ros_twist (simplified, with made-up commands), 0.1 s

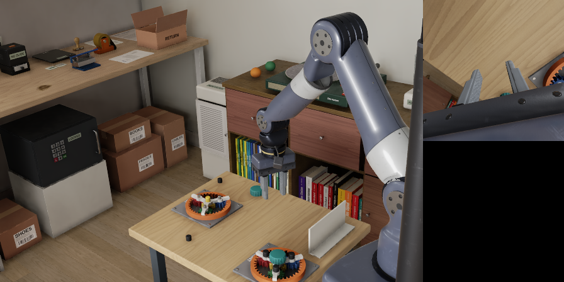R 513 29 870, 0 1 -100, 20 98 1, 43. Base. Camera -570 826 1670, 79 -44 -43, -52 -85 -7

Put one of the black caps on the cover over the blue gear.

twist: {linear: {x: -0.174, y: -0.145, z: -0.001}, angular: {x: -0.03, y: 0.04, z: 0.14}}
gripper: {position: 0.034}
cmd_vel: {linear: {x: 0.000, y: 0.000}, angular: {z: 0.00}}
